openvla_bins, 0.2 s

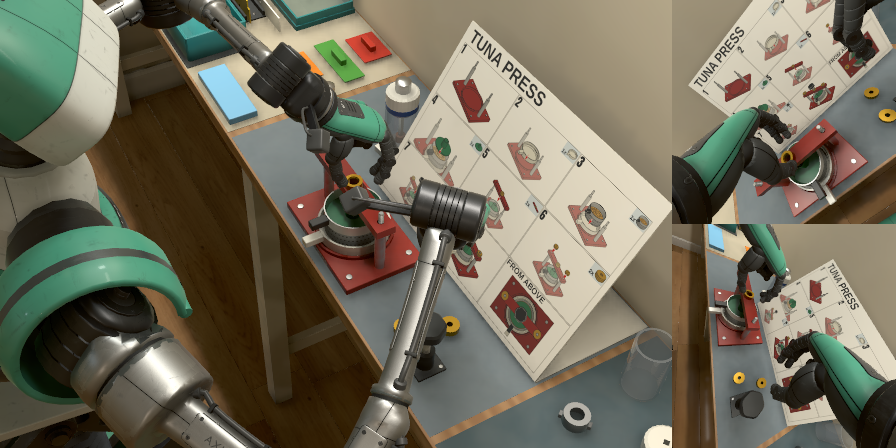R 124 42 1142, 1 68 73, 22 -72 66, 34, tips 15 22 124, 23 71 126, 6 71 125, -10 40 66, -21 39 60. L 33 -68 1284, 0 66 75, -95 23 -21, 35, tips 14 -22 124, 25 -72 126, 6 -72 126, -10 -42 57, -22 -42 52. Base. Camera 1041, -1 -68 -74

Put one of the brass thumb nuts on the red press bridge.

128 128 128 128 128 128 90 128 128 128 128 128 128 128 128 128 128 128 128 128 128 128 133 127 114 127 176 180 112 128 129 128 128 127 128 128 128 128 128 128 129 128 129 130 128 128 128
